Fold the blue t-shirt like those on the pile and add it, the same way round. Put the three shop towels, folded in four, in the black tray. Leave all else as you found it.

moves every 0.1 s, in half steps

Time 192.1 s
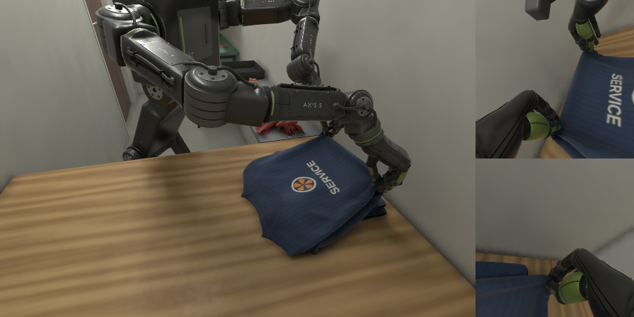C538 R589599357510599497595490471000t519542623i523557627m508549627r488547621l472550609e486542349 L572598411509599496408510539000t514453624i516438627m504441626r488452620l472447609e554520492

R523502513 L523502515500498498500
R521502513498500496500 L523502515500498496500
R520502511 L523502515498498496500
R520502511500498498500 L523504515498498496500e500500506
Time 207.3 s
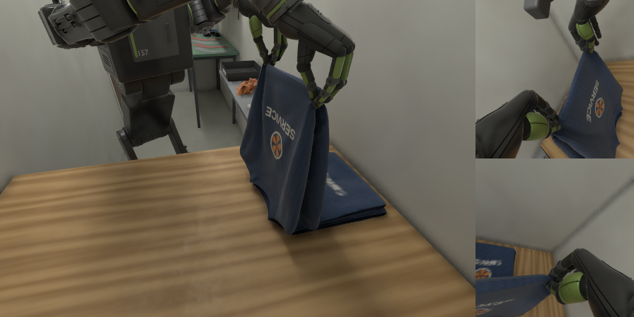C538 R534539344510599497596489473000t519542623i523557627m508549627r488547621l472550609e436513375 L515539398510599496407511536000t514453624i516438627m504441626r488452620l472447609e523488477

hold
hold
hold
hold
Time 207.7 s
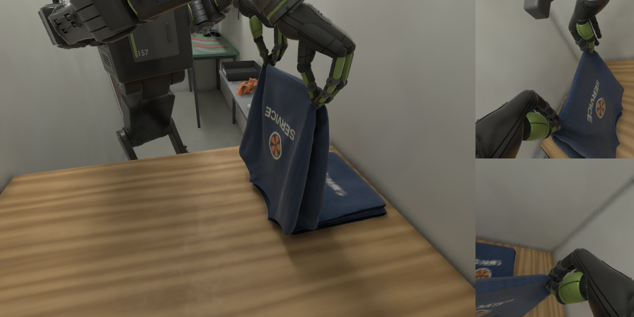C538 R534539344510599497596489473000t519542623i523557627m508549627r488547621l472550609e436513375 L515539398510599497407511536000t514453624i516438627m504441626r488452620l472447609e523488477

hold
hold
hold
hold
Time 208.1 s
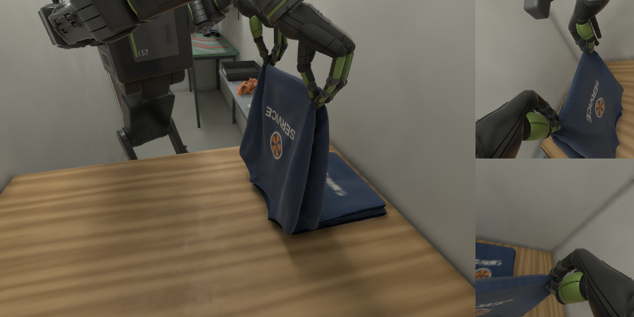C538 R534539344510599497596489473000t519542623i523557627m508549627r488547621l472550609e436513375 L515539398510599496407511536000t514453624i516438627m504441626r488452620l472447609e523488477

R490506500500502500500 L494504498500502500500
R486514497500504502500 L492512494500504502500
R482522491500504502500 L488522493500506502500
R480526489502506502500 L484526491502506502500
